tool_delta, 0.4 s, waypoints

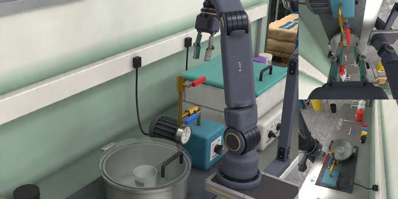R 177 436 1400, -16 97 -20, 79 0 -62, 32. Camera 1716, 0 39 92, 100 1 0

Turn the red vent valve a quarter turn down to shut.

done
